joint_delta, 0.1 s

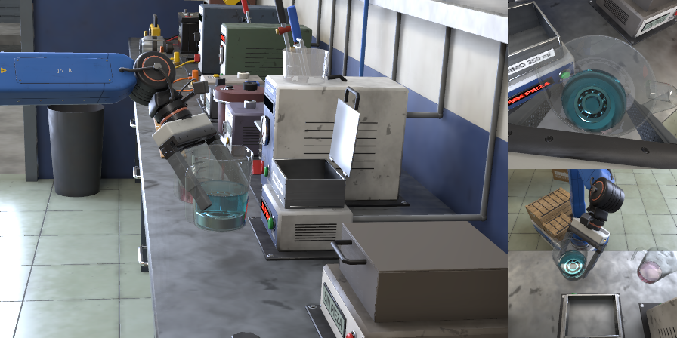R joints 30 -3 94 -37 67 64, 726 -503 118, 5 -66 -75, -100 -8 0, 118. Camera -511 -1460 603, 78 56 -27, 59 -81 4

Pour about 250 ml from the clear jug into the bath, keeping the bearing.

R511516426518530445490
